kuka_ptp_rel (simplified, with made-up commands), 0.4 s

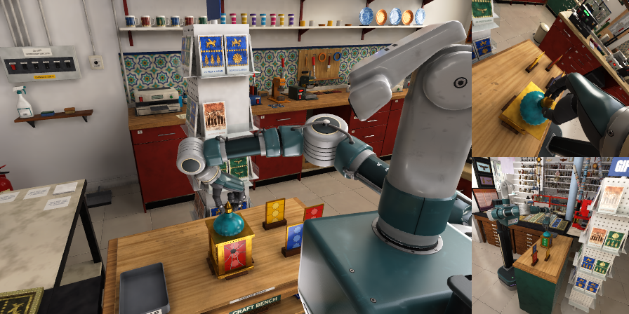R joints 107 -19 -101 66 93 -114 149, 482 180 1023, 0 0 -100, 33 -94 0, 20, tips 15 27 124, 24 63 126, 6 61 125, -10 40 61, -21 40 56. Torso joints 670. Base. Camera -198 266 1482, 91 -15 -40, -17 -99 -2

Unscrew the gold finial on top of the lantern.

PTP_REL {A1 -0.53, A2 9.96, A3 3.53, A4 20.17, A5 -16.40, A6 11.67, A7 -24.92}
GRIP(5.3)
SET_thumb({thumb_x 0.2, thumb_y 1.1, thumb_z -0.5})
SET_ring({ring_x 0.1, ring_y 0.4, ring_z -2.8})
SET_little({little_x -0.5, little_y 1.0, little_z -2.6})
